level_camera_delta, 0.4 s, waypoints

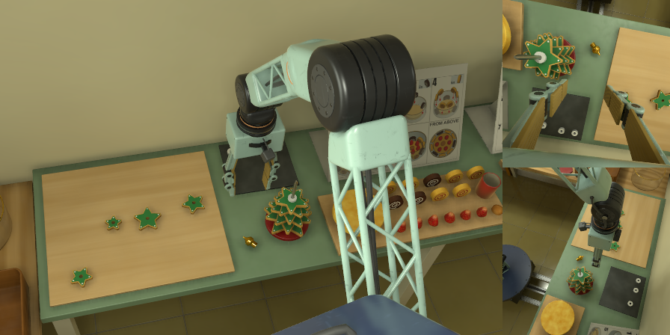R 93 1278 908, 1 100 0, -96 1 -28, 81. Base. Camera 1424, 6 80 60, 100 -8 0

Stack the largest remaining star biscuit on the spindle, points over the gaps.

R350537479501486501500 B500500500
